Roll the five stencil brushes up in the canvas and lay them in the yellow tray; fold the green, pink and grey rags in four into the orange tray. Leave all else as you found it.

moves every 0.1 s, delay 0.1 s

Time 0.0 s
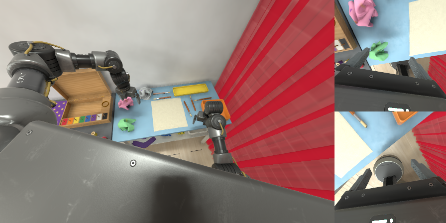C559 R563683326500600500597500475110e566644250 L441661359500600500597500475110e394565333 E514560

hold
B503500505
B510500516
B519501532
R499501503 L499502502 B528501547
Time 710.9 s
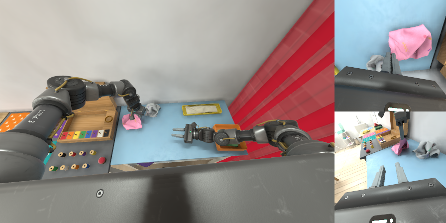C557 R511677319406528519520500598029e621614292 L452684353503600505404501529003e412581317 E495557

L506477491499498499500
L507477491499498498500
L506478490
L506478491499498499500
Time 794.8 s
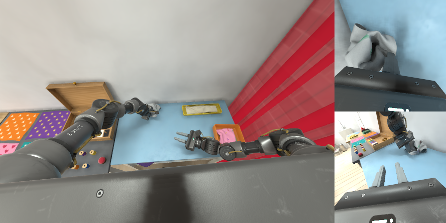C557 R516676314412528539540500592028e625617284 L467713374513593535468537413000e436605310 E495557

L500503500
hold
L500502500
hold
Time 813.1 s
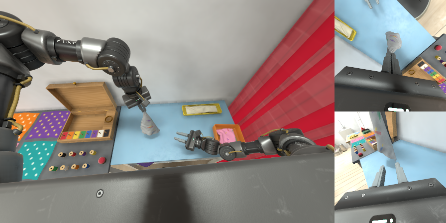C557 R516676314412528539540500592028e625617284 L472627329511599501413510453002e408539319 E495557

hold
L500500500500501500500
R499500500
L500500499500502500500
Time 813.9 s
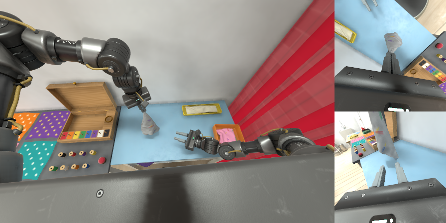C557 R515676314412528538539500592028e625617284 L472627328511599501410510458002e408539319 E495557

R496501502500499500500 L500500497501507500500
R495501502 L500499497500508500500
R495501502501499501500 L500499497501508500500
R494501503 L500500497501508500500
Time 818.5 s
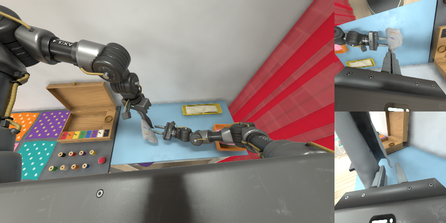C557 R479683328405520526526499596028e591628296 L473626320511599501407510536002e409536318 E495557

hold
R500499500500500501500 L500500500
hold
R500500500
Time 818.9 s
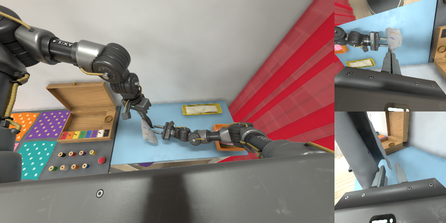C557 R478683329405519526527499596028e590628296 L473626320511599501407510536002e409536318 E495557

hold
hold
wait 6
R500500500500500500472
hold
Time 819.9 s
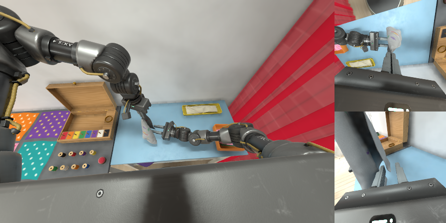C557 R478683329405519526527500596028e590629296 L473626320511599501407510536002e409536318 E495557

hold
hold
hold
hold
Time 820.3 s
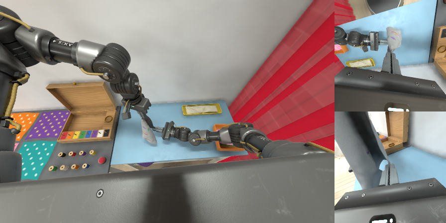C557 R478683329405519526527500596002e590629296 L473626320511599501407510536002e409536318 E495557

hold
hold
hold
hold
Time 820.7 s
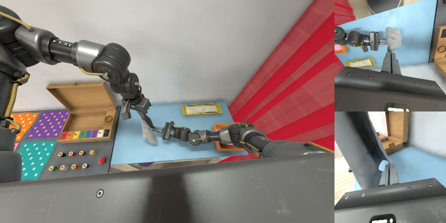C557 R478683329405519526527500596002e590629296 L473626320511599501407510536002e409536318 E495557

hold
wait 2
R501499499 L500500500501501500500
R502498499500500499500
R504498498500499498500 L500500500500501500500
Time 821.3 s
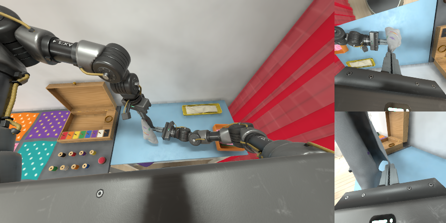C557 R478683328405519526527500596002e590629296 L473627320511599501408509537002e409536318 E495557

R506496497499498498500 L500500499500502499500
R509494497499498498500 L500500499500502499500
R511492496499497497500 L500500499501503498500
R513492494500496496500e516484511 L501500499501504498500
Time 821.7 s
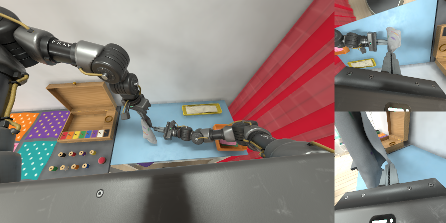C557 R481681327406523524524500597002e594626298 L473627320512599501409510539002e408536318 E495557

R515491494500495495500 L501500499501504498500
R516489494499495495500 L501500500501504498500
R517488493499495495500 L501500500501505498500
R518488493499495495500 L500500500501505498500
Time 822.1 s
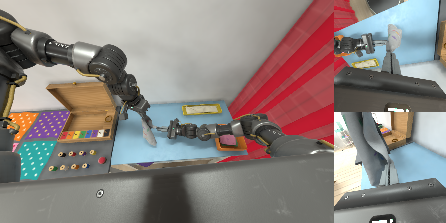C557 R487677325406529518518499598002e601619302 L473627320515599502412512545002e406537318 E495557

R518489493499495494500 L500500499501505497500
R518489493499495494500 L501500499501505497500
R517488493499495494500 L501501499501505497500
R517488493499495494500 L501501498501505497500
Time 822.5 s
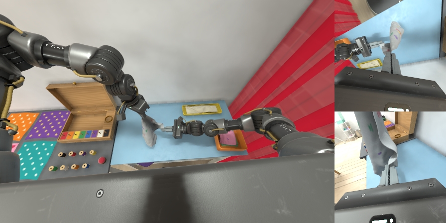C557 R495672322408538511511499599002e610611305 L474627320519598502416515552002e404539317 E495557

R518490493499495493500 L502501498501505497500
R518491494499496492500e513476508 L503501498502506497500
R517490494499496492500e511476509 L504501497502506496500
R518490494500496491500e511476508 L505501497502507496500
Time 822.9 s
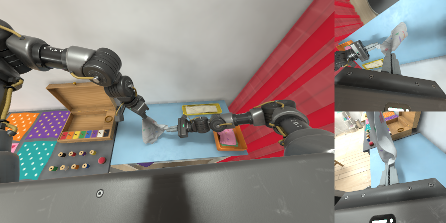C557 R503668319412547505506499600002e616602308 L474628319523597503421517559002e401540316 E495557

R518491494500496490500 L505502497503507495500
R519491494500496489500 L506503496503507495500
R519491494500497489500 L506503495503507495500
R519491494500497489500 L506502496503508495500
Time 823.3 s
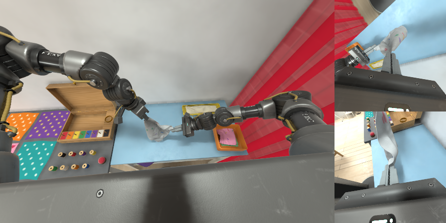C557 R511664317420560501500499600002e620592311 L477628317530595503429520567002e398543315 E495557

R519492494500497489500 L506502496503508495500
R518492495500497489500 L506503496503507495500
R518491495500497489500 L506503496503507495500
R517491495500497490500 L506504495503507495500
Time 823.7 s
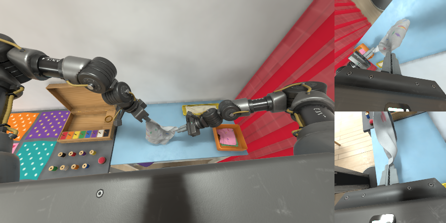C557 R519660315430571498496499600002e623582313 L479629316537593504438521575002e395547315 E495557

R517492496500497490500 L506505495503507495500
R516492496499498490500e496477509 L506506495503507495500
R514492496500498490500 L506507494503507496500
R512492496500499491500 L505507494504506496500
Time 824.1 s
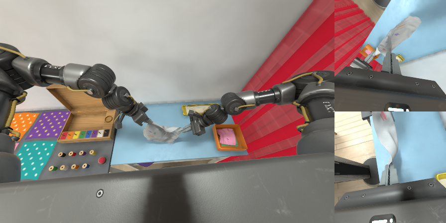C557 R526657313441581496493500600002e623574315 L482632314544590504448522582002e393553314 E495557

R512493497500499491500 L505509494504506496500
R512493497500500491500 L506509494504506495500
R512492497501500491500 L506510494504506496500
R512492497501500491500 L506510493503506496500
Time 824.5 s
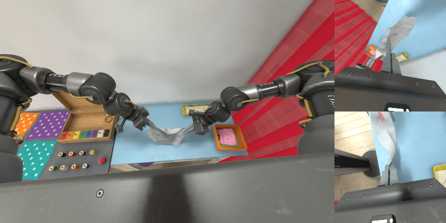C557 R531654311452588496493500600002e621567319 L484636311549587505456520588002e391559312 E495557

R511492498500499491500 L506510493503505496500
R512493498500499491500 L506510494504505495500
R512493497500500491500 L505510494504506496500
R511493497501500491500 L505509493504506496500e496514495
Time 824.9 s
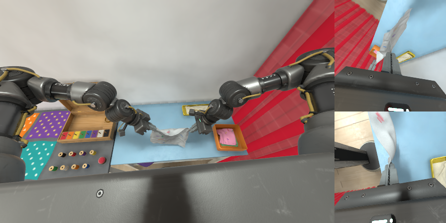C557 R536651311463593497492500600002e618560322 L487640309555583505465517592002e389567310 E495557

R510493497501500492500 L505508494504505496500
R510493498501500493500 L505508494503505496500
R509494498500500494500 L504507495502504497500
R507496499500500494500 L503506496502503498500
